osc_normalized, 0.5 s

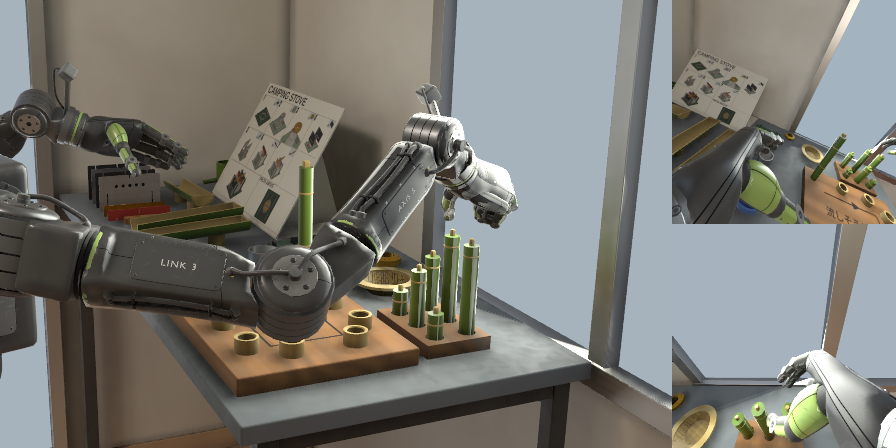R 693 -326 209, 33 57 -75, 87 -49 1, 44, tips 15 16 124, 24 75 126, 6 76 125, -10 40 66, -22 39 59. L 464 173 226, 29 -81 -51, -95 -29 -9, 96, tips 15 12 123, 21 -106 124, 4 -106 125, -13 -107 122, -28 -104 102. Base. Camera -388 -1268 582, 63 73 -27, 76 -65 2

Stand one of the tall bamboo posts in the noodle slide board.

[-0.001, 0.001, -0.082, 0.000, 0.000, 0.000, 0.25, 0.001, 0.011, 0.004, 0.000, 0.000, -0.003, 0.000, 0.000, -0.004, 0.001, 0.004, 0.003, 0.000, 0.000, 0.000, -0.075, 0.430, -0.050, 0.306, 0.220, -0.045, -1.00, 0.000, 0.000, 0.000, 0.000, 0.000, 0.000, 0.000, 0.000, 0.000, 0.000, 0.000, 0.000, 0.000, 0.000, 0.000, 0.000, 0.000, 0.000]
